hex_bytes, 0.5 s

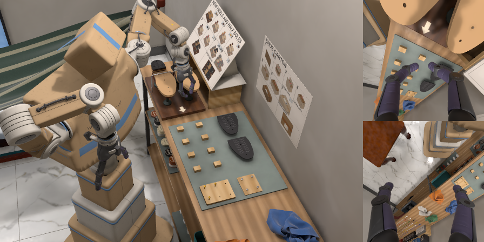R -206 1119 869, 0 100 0, 51 0 86, 126, tips 0 -74 146, 0 74 147. L 53 1442 1599, 18 97 -15, 67 -1 74, 19, tips 0 18 146, 0 -18 147. Base. Camera 1619, 1 72 70, 100 -1 0

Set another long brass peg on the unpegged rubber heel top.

7FB80180180080080000080080080080080080037C4C4A668097B17F6D94800800800800800800800800800
